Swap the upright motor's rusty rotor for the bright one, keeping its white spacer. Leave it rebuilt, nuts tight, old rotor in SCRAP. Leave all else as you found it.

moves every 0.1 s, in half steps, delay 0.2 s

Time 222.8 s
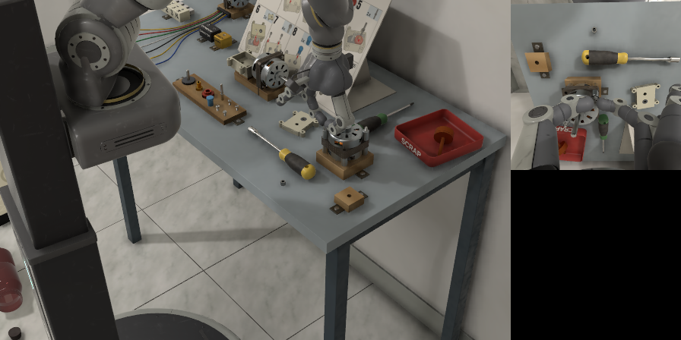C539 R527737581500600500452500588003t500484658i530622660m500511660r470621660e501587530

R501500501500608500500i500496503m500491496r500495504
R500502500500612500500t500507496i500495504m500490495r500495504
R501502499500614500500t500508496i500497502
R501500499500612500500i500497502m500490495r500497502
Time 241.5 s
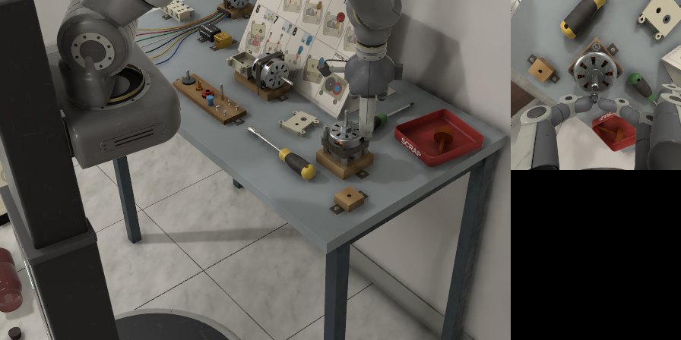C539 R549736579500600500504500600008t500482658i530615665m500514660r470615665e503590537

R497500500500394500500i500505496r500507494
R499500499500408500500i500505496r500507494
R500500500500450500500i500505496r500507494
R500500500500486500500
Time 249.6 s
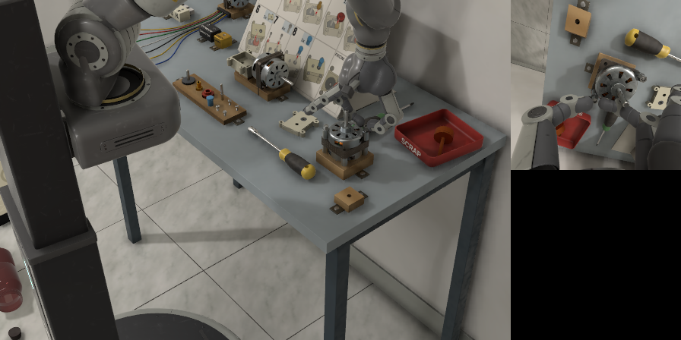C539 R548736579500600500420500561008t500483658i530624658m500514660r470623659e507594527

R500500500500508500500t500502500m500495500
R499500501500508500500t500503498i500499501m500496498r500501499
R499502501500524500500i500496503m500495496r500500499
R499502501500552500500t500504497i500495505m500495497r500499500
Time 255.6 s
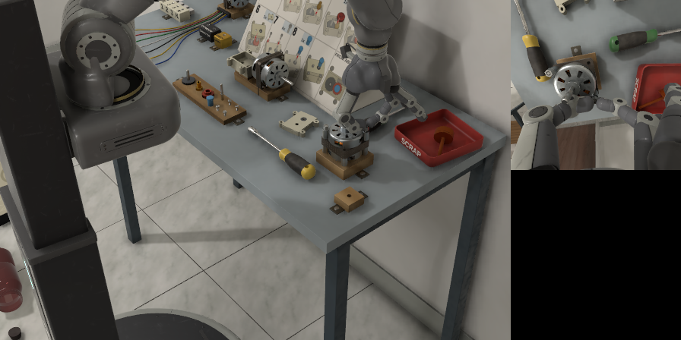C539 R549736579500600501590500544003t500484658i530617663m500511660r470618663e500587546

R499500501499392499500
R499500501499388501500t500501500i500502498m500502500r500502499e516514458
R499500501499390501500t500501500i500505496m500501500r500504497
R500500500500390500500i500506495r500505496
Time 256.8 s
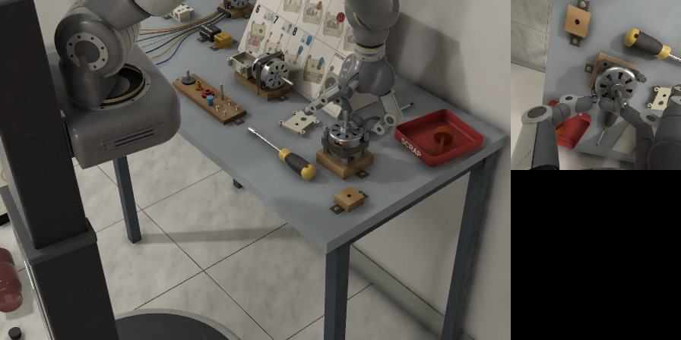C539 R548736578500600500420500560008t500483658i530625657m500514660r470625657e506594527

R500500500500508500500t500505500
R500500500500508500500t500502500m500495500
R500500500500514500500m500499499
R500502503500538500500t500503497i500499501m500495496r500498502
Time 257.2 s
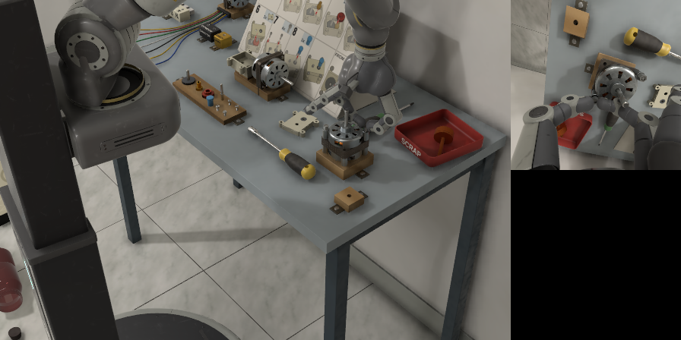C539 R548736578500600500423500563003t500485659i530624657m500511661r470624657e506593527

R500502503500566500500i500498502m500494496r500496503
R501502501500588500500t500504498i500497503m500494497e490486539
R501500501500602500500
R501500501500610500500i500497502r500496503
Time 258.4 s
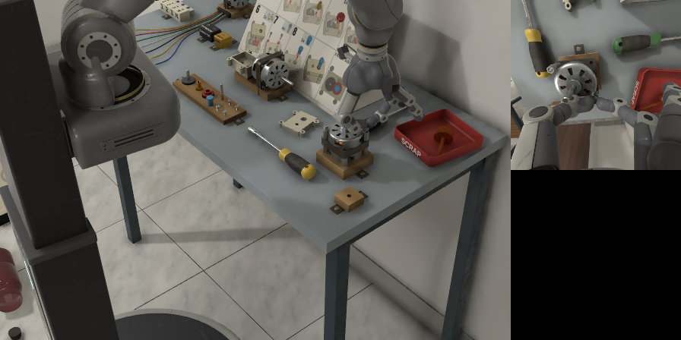C539 R549736578500600500591500542003t500485658i530614665m500511660r470614665e500587547

Rt500508495i500497502m500487493r500497502
Rt500507496m500489494
R500502500500494500500t500503499i500500499m500496498r500500501
R500502500500486500500t500499500i500503498m500501500r500501499
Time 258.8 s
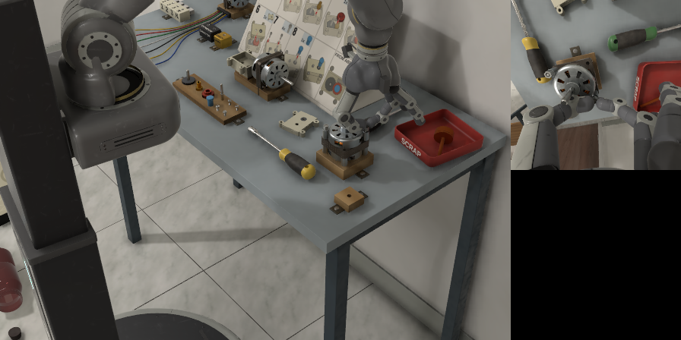C539 R549736578500600500593500538003t500485658i530611668m500511660r470611667e500587548

R500502500500460500500t500498500m500502500r500501499
R500502500500430500500t500497500m500503500
R500502500500406500500
R499500501500392500500t500498500
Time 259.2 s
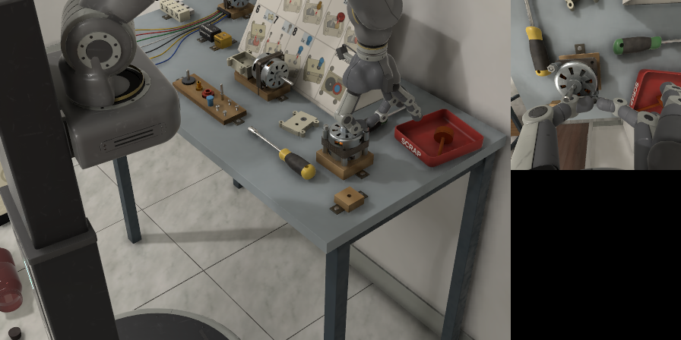C539 R549736579500600500583500556004t500484658i530613666m500512660r470611667e500587547

R499500501500386500500i500501500m500502500r500502499
R499500501500386500500t500501500i500506496r500507495
R497500500500388500500i500508494m500501500r500509493
R497500500500390500500t500501500i500508494r500509493
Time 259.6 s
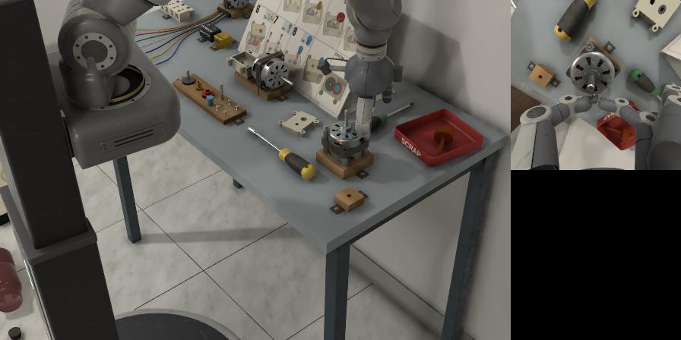C539 R549736579500600500515500599009t500482658i530615665m500514660r470613666e503589540

R499500499500390500500i500506495r500507495
R499500499500394500500
R499500499500430500500
R500500500500472500500i500501499
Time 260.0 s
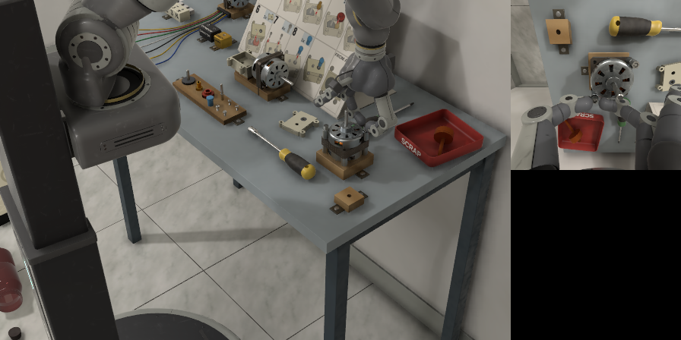C539 R548736579500600500436500577009t500483658i530623659m500515660r470623658e505592532

Ri500501499r500500499
hold
Rt500503500m500497500r500501499
R500500500500504500500t500505500m500495500
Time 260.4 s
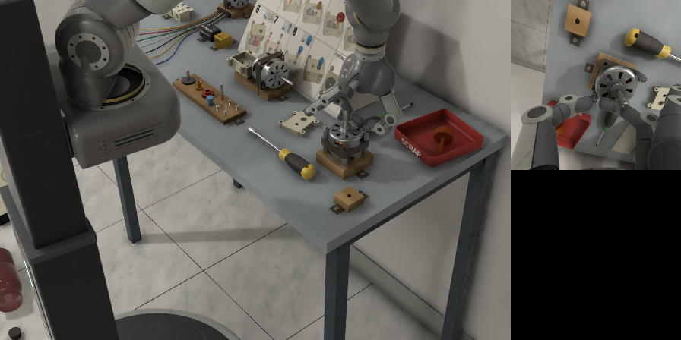C539 R548736579500600500420500560009t500483658i530623659m500515660r470623658e506593529

R500500500500508500500t500505500m500495500
R500500500500508500500t500500499m500495500
R499500501500510500500t500502498m500496498r500499501
R499502501500532500500t500503497i500499500m500494496r500497503e500500503
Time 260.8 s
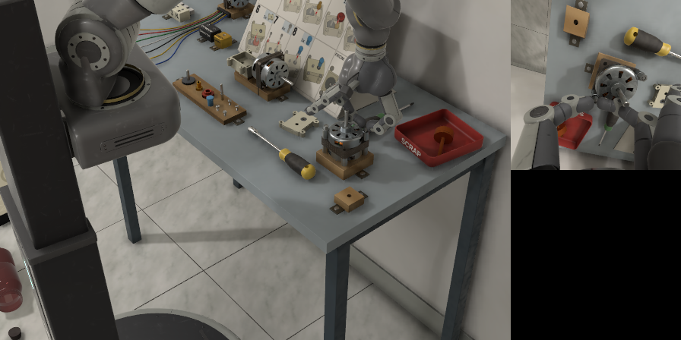C539 R548736578500600500423500563003t500485659i530623659m500512661r470625657e506593529

R500502500500560500500t500505498i500499501r500495504
R501502501500584500500i500499501m500495497
R501502501500600500500i500501499m500494497
R501502501500610500500t500505498i500499500m500493497r500496503
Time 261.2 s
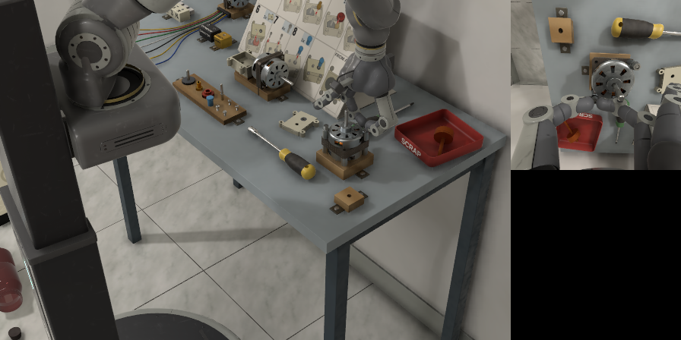C539 R548736579500600500448500585003t500485658i530620662m500511660r470621660e505592531

R501502501500614500500
R503502500500614500500t500506497i500497503m500492496r500495504
R503502500500614500500i500495504m500491495r500496503
R501502499501614499500
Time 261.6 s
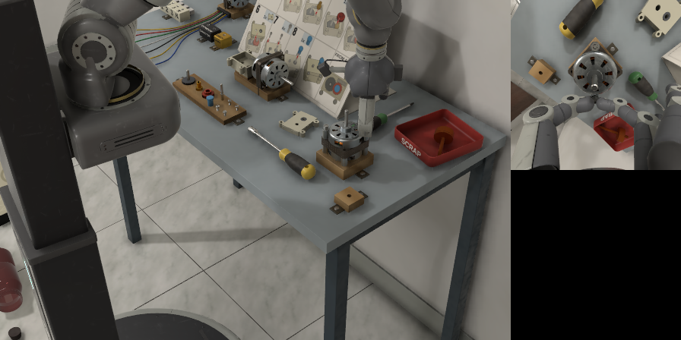C539 R549736579500600500528500596003t500485658i530619662m500511660r470617663e503589539

R501502499501610499500t500507496m500489494r500497502
R501502499500576500500i500497502r500497502
R501502499500530500500t500508496i500496502m500488493r500497502
hold
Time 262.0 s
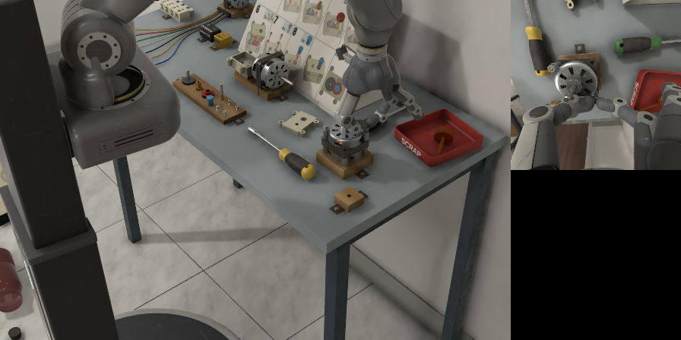C539 R549736578500600500590500544003t500485658i530614665m500511660r470613666e500587547

Rt500509495i500497502m500486492r500498502
Rt500508496m500487493r500498502
R501502501500496500500t500504498m500494497r500499500
R501502501500490500500t500499500i500501499m500501500r500501499
R501502501500466500500t500498500i500501499m500502500
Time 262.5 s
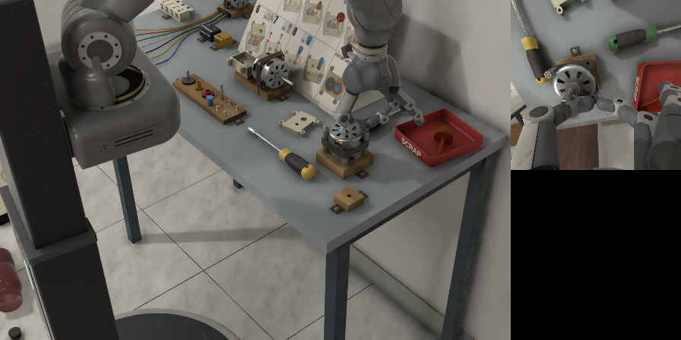C539 R549736578500600500593500538003t500485658i530610668m500511660r470611668e499587548

R500502500499436499500t500497500m500503500
R500502500499410499500
R499500501500394500500
R499500501499386501500
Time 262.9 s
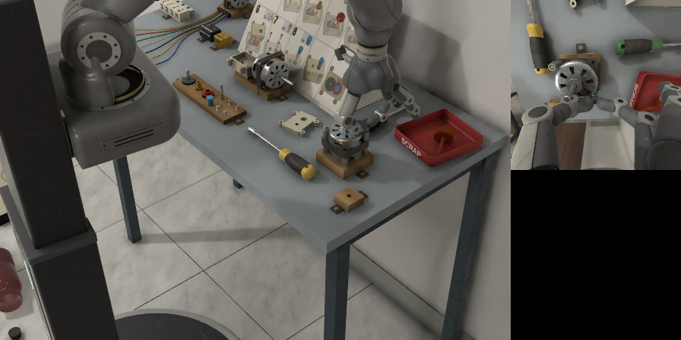C539 R549736579500600500580500560005t500483658i530611667m500512660r470612667e500587546

R499500499499384501500i500501499m500501500
R499500499500388500500t500501500i500507495r500507495e515514454
R499500499500390500500i500510493r500510493
R499500499500390500500t500501500r500510492
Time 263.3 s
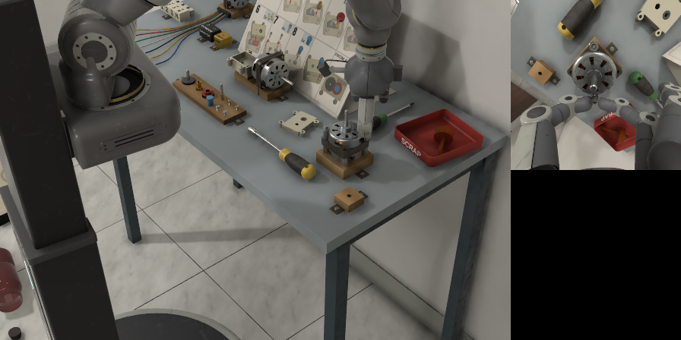C539 R549736579500600500508500600008t500482658i530611667m500514660r470612667e503589538

R499500501500392500500i500507494r500507494
R497500500500422500500i500505496
R500500500500466500500
hold
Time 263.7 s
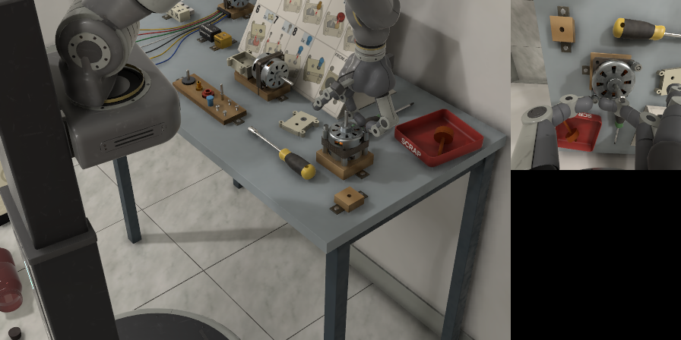C539 R548736579500600500431500572008t500483658i530621660m500514660r470622659e506592530

R500500500500500500500r500501499
R500500500
Rt500501500m500499500
R500500500500502500500t500505500m500495500
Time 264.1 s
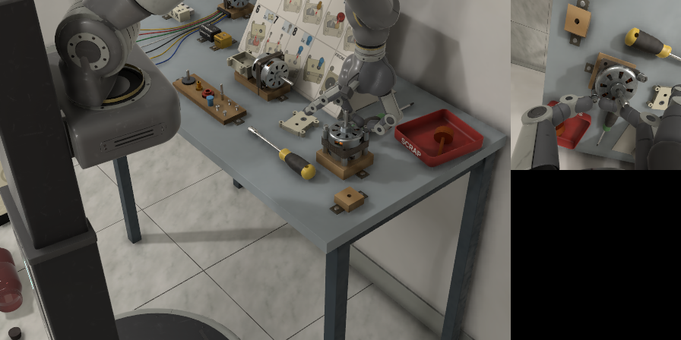C539 R548736578500600500421500561008t500483658i530625657m500514660r470624657e506593529

R500500500500506500500
R500500500500508500500t500500499m500495500
R499500501500510500500t500503498i500499501m500494497r500499501
R499500501500528500500i500497502r500497503
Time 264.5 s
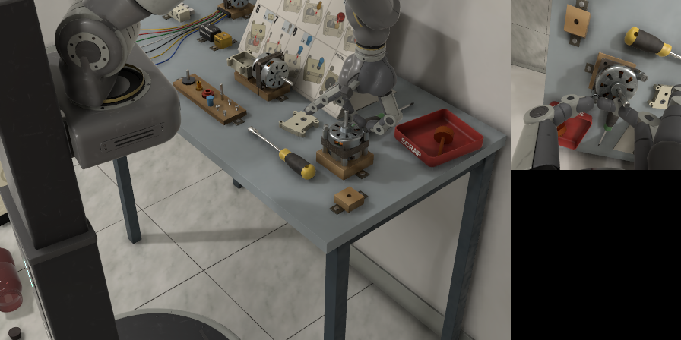C539 R549736578501600500422500563004t500485659i530624657m500512661r470624657e506593529

R500500500500554500500t500504498i500497503r500495504
R500502500500580500500i500496503r500495505
R500502500500598500500i500496503r500496504
R500502500500608500500t500505498i500498502m500495497r500497502
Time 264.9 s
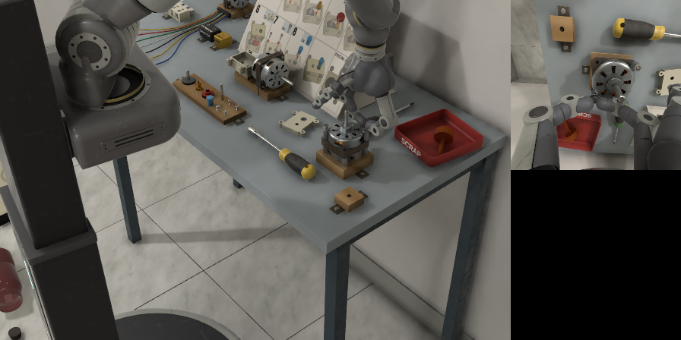C539 R548736579501600500445500583003t500484658i530622659m500511660r470621660e505592531

R500502500500612500500r500499501
R501502499500614500500
R503502500500614500500t500505497i500502498m500493496e490492531
R503502500500614500500
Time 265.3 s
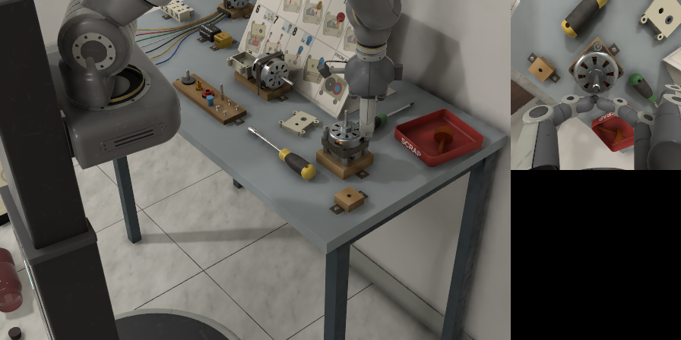C539 R549736579500600500514500599003t500485658i530617664m500511660r470616665e503589539

R501502499501612499500t500506497m500491496
R501500499501584499500i500501499m500491495
R501500501500540500500m500490495r500499501
Rt500507496m500489494
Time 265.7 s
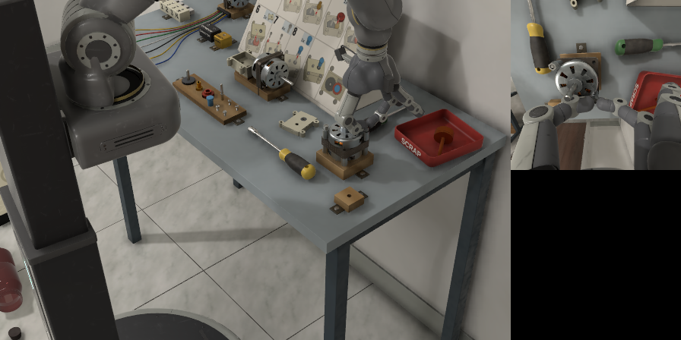C539 R549736578500600500588500547003t500485658i530615665m500511660r470619662e500587546

hold
Rt500508495i500502498m500488493r500498501
R500502500500496500500t500504498i500501499m500494497r500499500
R500502500500492500500t500500501i500501499m500499500r500501499
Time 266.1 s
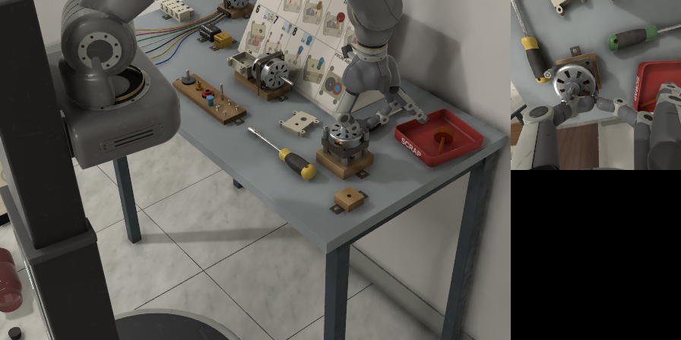C539 R549736578500600500593500538002t500485658i530614666m500511660r470618663e500587548

R501502501500472500500t500498500m500502500r500501500
R500502500500442500500t500497500i500503498m500503500r500502499
R500502500500416500500
R499502501500398500500
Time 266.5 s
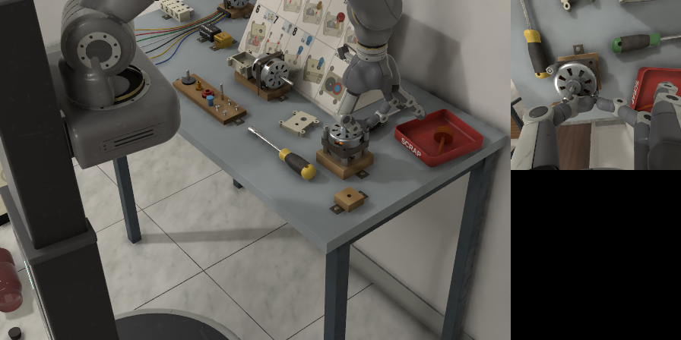C539 R549736579500600500586500552004t500484658i530611668m500511660r470618663e500587547

R499500501500388500500
R497500500500384500500
R499500499500386500500
R499500499500390500500t500501500i500505496m500501500r500503498
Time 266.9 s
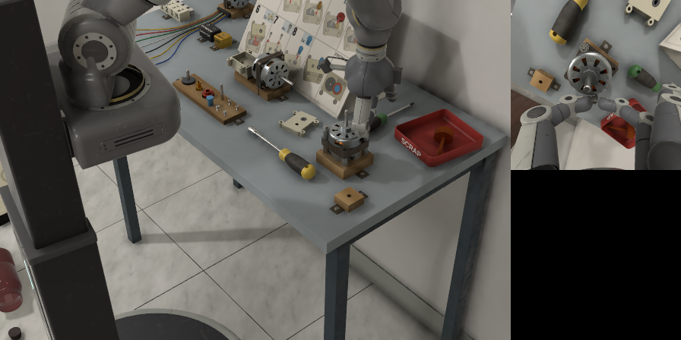C539 R549737579500600500523500597008t500482658i530614666m500514660r470618663e503589540

R497500500500392500500i500507494r500504496
R497500500500394500500i500506495r500505495
R499500499500412500500i500505496
R500500500500454500500i500505496r500505496
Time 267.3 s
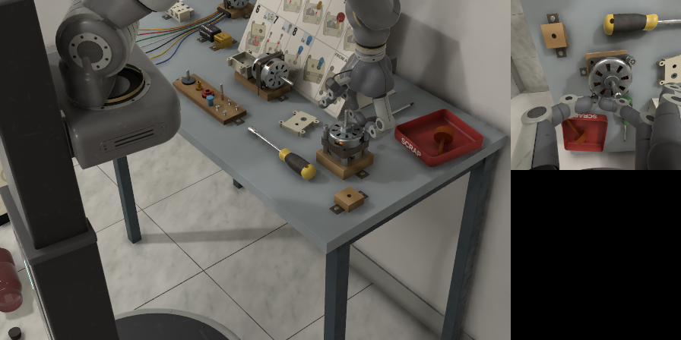C539 R548736579500600500443500582008t500483658i530617664m500514660r470619662e505591532

Ri500505496
R500500500500500500500i500505496
Rr500504496
R500500500
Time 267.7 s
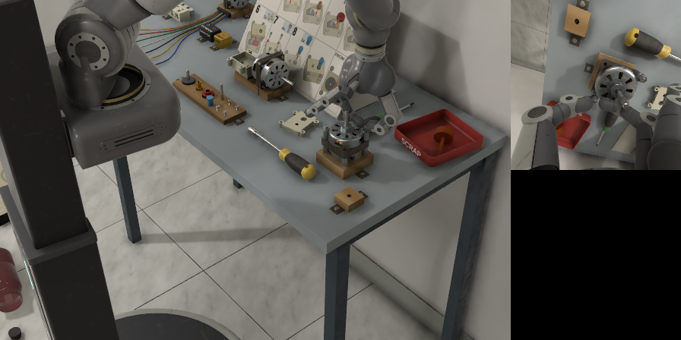C539 R548737579500600500420500561008t500483658i530621660m500515660r470621660e506593529

R500500500500502500500t500506500i500502498m500495500
R500500500500506500500i500501499
R500500500500508500500t500500499m500495499
R499500501500508500500t500502498m500497498
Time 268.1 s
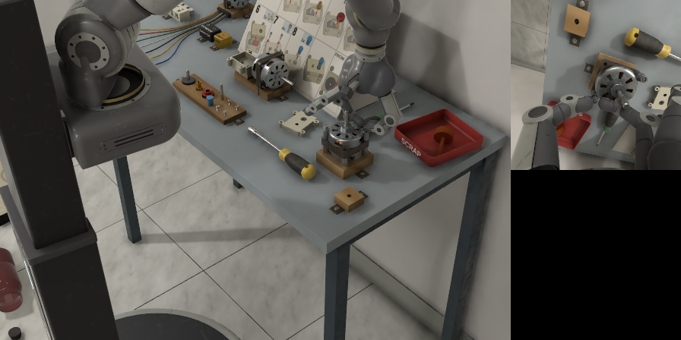C539 R548737578500600500421500562005t500484659i530624657m500513660r470620661e506593529

R499502501500518500500t500503497i500497502m500494496r500503498
R500502500500546500500i500496504r500502498e500498508
R500500500500574500500t500504498i500495504m500496498r500501499
R501500501500594500500i500496504r500499501
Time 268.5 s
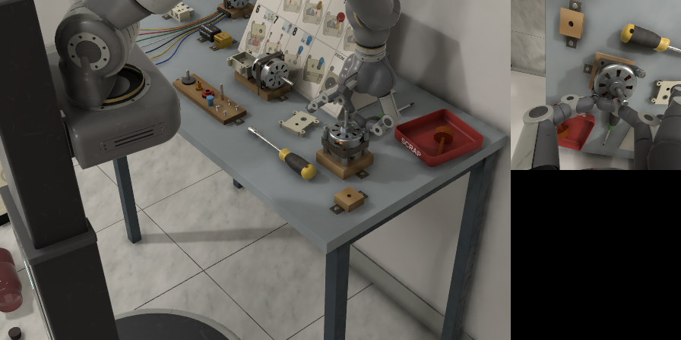C539 R548736579500600500430500571003t500485658i530623658m500511660r470621660e506593529

R501500501500606500500m500495498r500496503
R501500501500612500500t500504498i500497502m500495497
R501502501500614500500t500505498i500499500m500494497r500498502
R501502501500614500500t500505497m500493496r500496503
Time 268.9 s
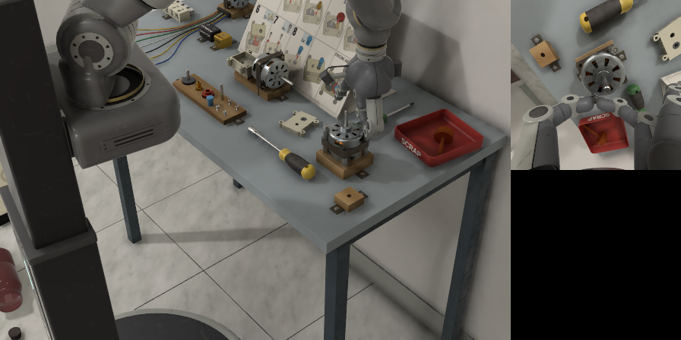C539 R549736579500600500496500600003t500485658i530619662m500511660r470619662e504590535

R501500499500612500500t500506497i500497502m500492496
R501500499500612500500i500496503r500498502
R501500499500596500500t500507496i500495504m500491495r500497502
R501500499500552500500
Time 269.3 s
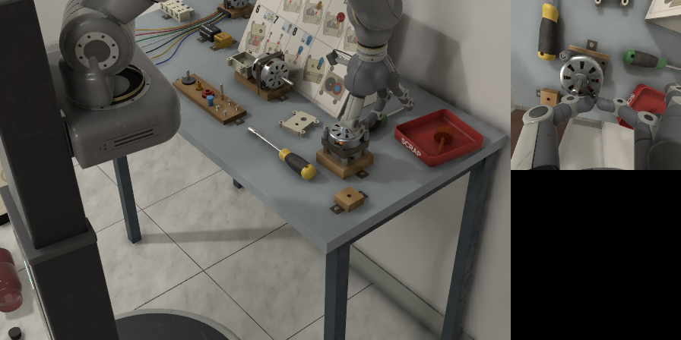C539 R549736578500600500574500567003t500485658i530617663m500511660r470615665e501588544

R500502500500516500500t500508496i500497502m500489494r500499500
Ri500497502m500488494r500498501
Rt500509495i500497502m500488493r500497502
R501502501500496500500t500506497i500499501m500492496r500498502
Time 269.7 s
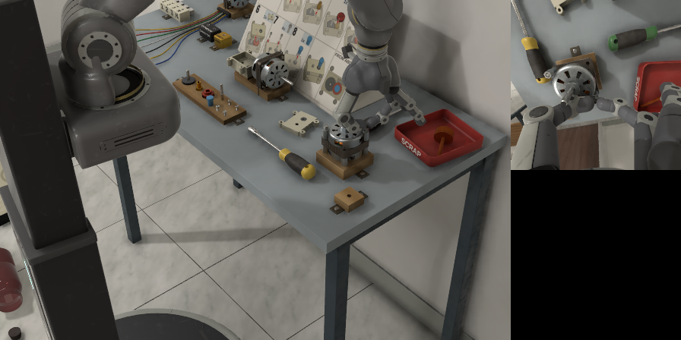C539 R549736578500600500593500537003t500485658i530613666m500511660r470613666e500587548

R501502501500492500500t500501499i500501499m500498499r500501500
R501502501500480500500t500499500m500501500r500502499
R500502500500452500500t500497500m500503500r500501499
R500502500500424500500e511506468
